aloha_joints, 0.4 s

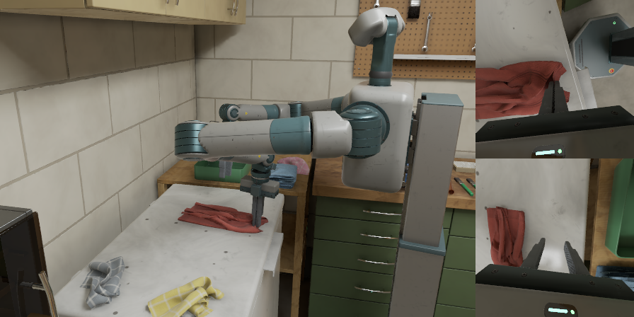R joints 73 36 -74 95 -98 88 56, 641 -162 100, 0 17 -98, 0 -98 -17, 50. L joints 87 19 -114 127 -112 73 22, 416 46 16, 6 0 -100, -100 0 -6, 2. Torso joints 762. Base. Camera -35 1243 665, 38 -87 -30, -91 -40 1
[1.512, 0.338, -1.991, 2.215, -1.950, 1.281, 0.383, 0.02, 1.266, 0.626, -1.286, 1.649, -1.714, 1.544, 0.982, 0.39, 0.762, 0.000, 0.000, 0.000]

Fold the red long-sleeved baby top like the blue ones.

[1.573, 0.358, -1.941, 2.218, -1.849, 1.292, 0.334, 0.00, 1.266, 0.626, -1.286, 1.650, -1.714, 1.544, 0.982, 0.39, 0.762, 0.000, 0.000, 0.000]
